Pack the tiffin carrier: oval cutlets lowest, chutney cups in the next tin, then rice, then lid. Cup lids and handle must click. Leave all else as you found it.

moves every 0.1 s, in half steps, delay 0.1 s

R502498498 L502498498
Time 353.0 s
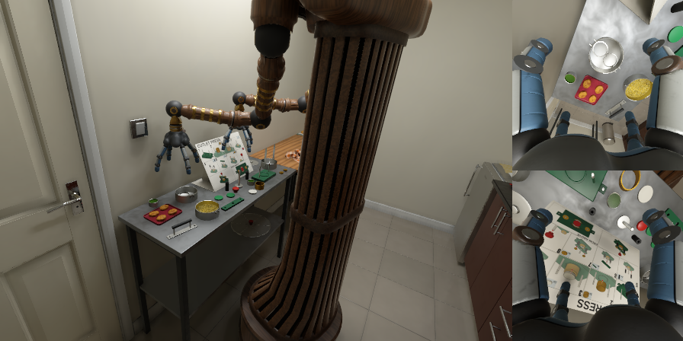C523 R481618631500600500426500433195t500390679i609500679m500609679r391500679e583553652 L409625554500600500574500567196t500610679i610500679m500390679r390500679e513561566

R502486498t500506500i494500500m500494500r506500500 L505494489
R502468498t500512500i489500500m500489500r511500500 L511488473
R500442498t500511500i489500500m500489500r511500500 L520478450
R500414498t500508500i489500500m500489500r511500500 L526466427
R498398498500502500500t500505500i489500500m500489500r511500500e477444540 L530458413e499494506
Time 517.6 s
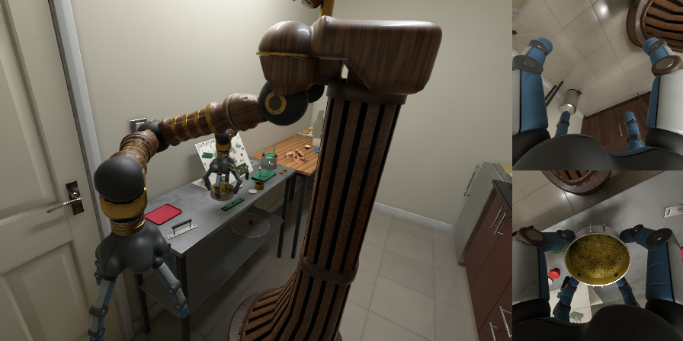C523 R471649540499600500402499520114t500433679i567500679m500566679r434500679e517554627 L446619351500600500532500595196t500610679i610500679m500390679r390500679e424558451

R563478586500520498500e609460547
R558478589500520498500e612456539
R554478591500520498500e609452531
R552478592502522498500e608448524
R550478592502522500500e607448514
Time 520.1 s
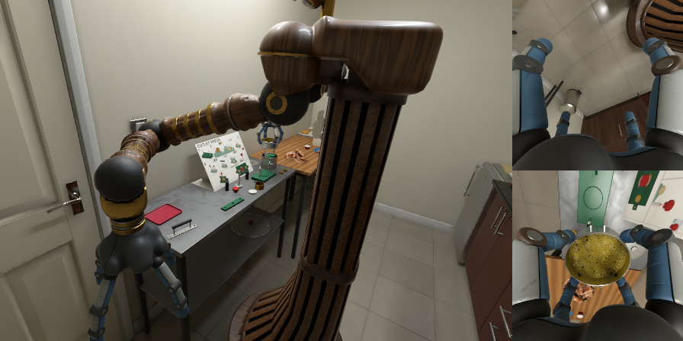C523 R535621674500600499464501593114t500433679i567500679m500567679r434500679e616503628 L446619351500600500532500595196t500610679i610500679m500390679r390500679e424558452

R516486590502518500500e472514517
R515496576502516500500e474518515
R509510543504512500500
R503516512504508500500
R502510498
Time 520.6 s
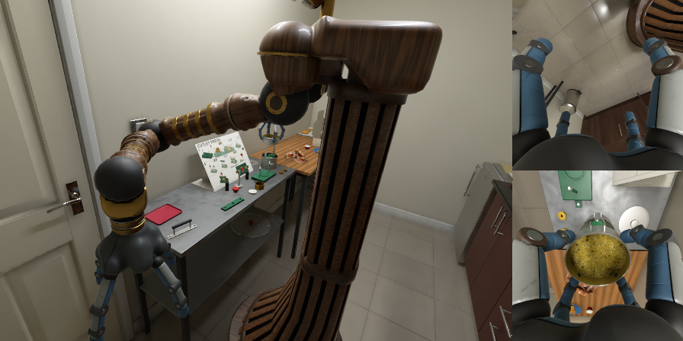C523 R537622694500600499478501597114t500433679i567500679m500567679r434500679e610507631 L446619352500600500532500595196t500610679i610500679m500390679r390500679e424558451

hold
Ri487500498m500487498r513503498
hold
hold
hold
R500496496
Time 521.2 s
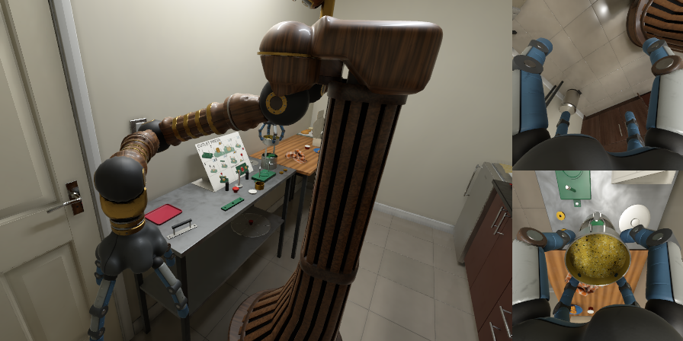C523 R538623694500600500479500598114t500433679i567500679m500567679r434501679e610508631 L446619351500600500532500595196t500610679i610500679m500390679r390500679e424558451

R501494494
hold
hold
hold
R500496498498500500500
hold
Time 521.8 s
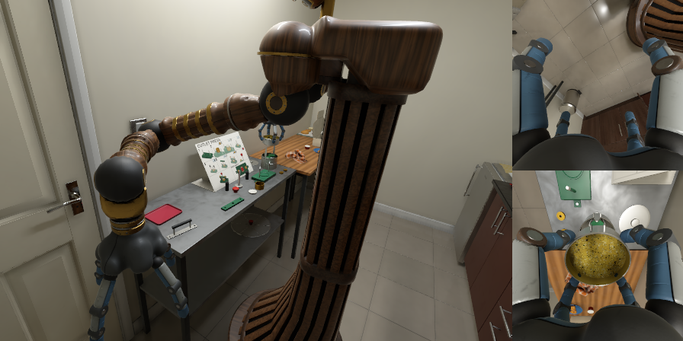C523 R537622694500600500479500598114t500433679i567500679m500567679r434501679e610508631 L446619351500600500532500595196t500610679i610500679m500390679r390500679e424558451

hold
hold
R503504494
R503514492502500500500
R503524492
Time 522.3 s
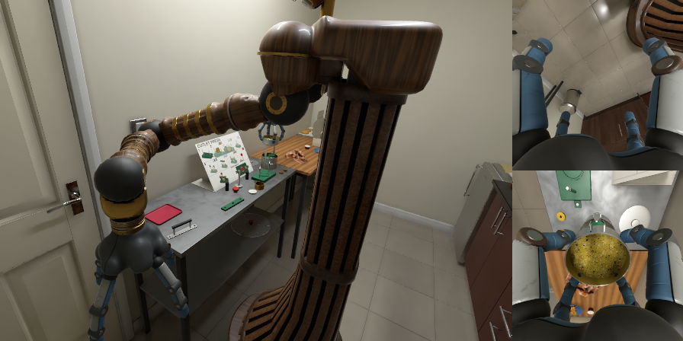C523 R537624693500600499479501598114t500433679i567500679m500567679r434501679e610509632 L446619351500600500532500595196t500610679i610500679m500390679r390500679e424558451

R502532496
R500538498e485524508
R500542498
R500546496
R502546496
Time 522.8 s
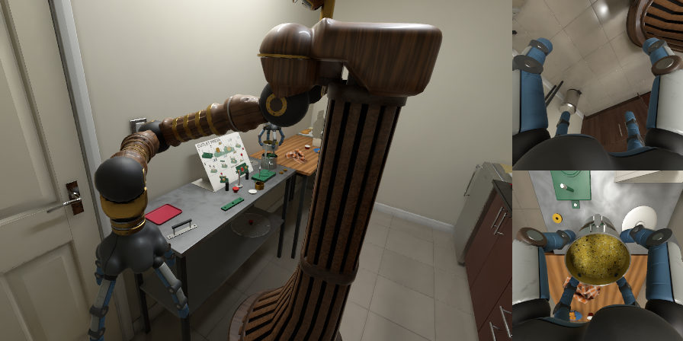C523 R537635693500600500479500598114t500434679i567500679m500567679r434501679e608517633 L446619351500600500532500595196t500610679i610500679m500390679r390500679e424558451

R502542496
R502534496e485522506
R502522496
R500512496
R500506496
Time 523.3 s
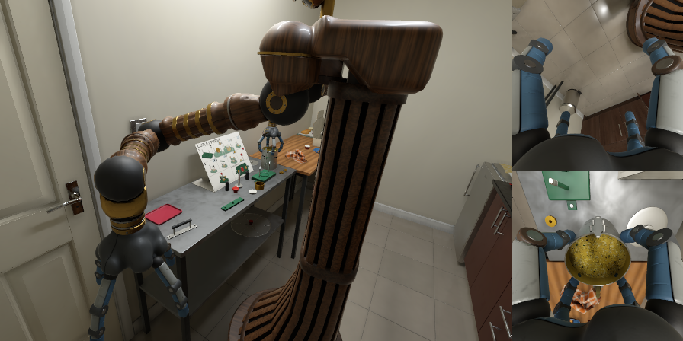C523 R538645693500600500479500598114t500434679i567500679m500567679r434501679e606522634 L446618351500600500532500595196t500610679i610500679m500390679r390500679e424558451

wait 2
Rt500505499i490501499m499490499r510502499
Rt500502500i497500500m500497500r503501500
Rt500499500i501500500m500501500r499500500
Rt500499500i501500500m500501500r499500500
Rt500498500i502500500m500501500r498500500
Rt500497500i502500500m500502500r498500500
Rt500494500i505500500m500506500r494500500
Rt500494500i506500500m500506500r494500500
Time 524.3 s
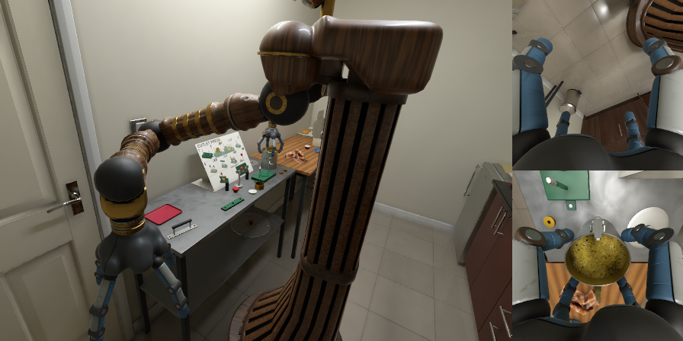C523 R538646693500600500479500598122t500429679i571500679m500571679r430501679e606523634 L446619351500600500532500595196t500610679i610500679m500390679r390500679e424558452

Rr495499500
hold
hold
hold
R500480498
R498460500
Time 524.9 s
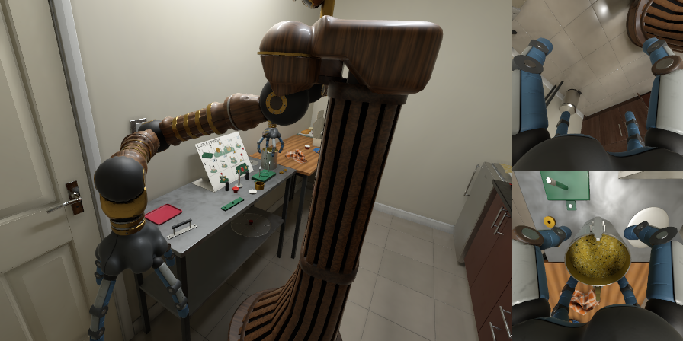C523 R538646693500600500479500598130t500425679i575500679m500575679r425500679e606523634 L446619351500600500532500595196t500610679i610500679m500390679r390500679e424558451

R483436504500496500500
R466422512500492500500e477460509
R443432522500486500500e449470520
R422454531500484500500e431496526
R412478534500482500500e416512529
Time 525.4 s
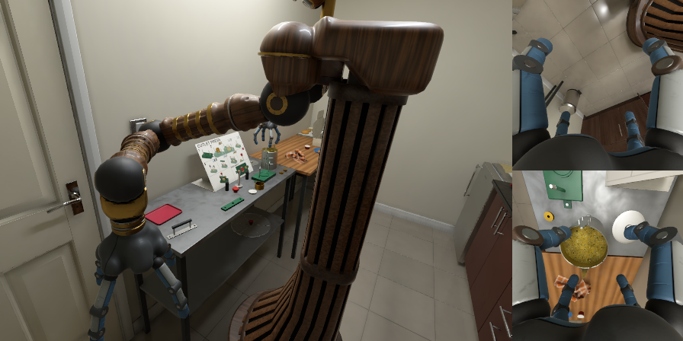C523 R528630697500600500471500596130t500425679i575500679m500575679r425500679e602515635 L446619351500600500532500595196t500610679i610500679m500390679r390500679e424558452

R411496536500482500500
R420528531500482500500
R435552525502482500500
R460576514502482500500e435562507
R483590504502482500500e452562501
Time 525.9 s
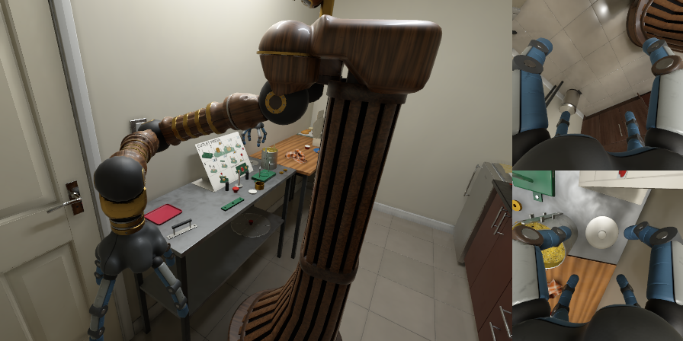C523 R506637706500600499454501589130t500425679i575500679m500575679r425500679e579524641 L446619352500600500532500595196t500610679i610500679m500390679r390500679e424558452

R498588500504484500500e468562496
R502576498504486500500e477554493
R504552496502490500500e478536496
R502530496502494500500e486524496
hold
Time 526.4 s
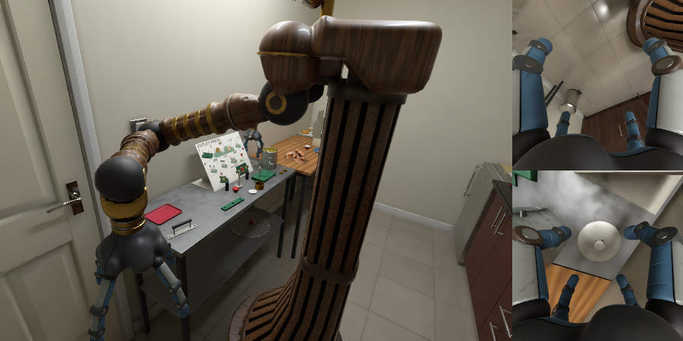C523 R504657707500600500443501582130t500425679i575500679m500575679r425500679e570539641 L446619351500600500532500595196t500610679i610500679m500390679r390500679e424558451

hold
R502496498
hold
R502498498
hold
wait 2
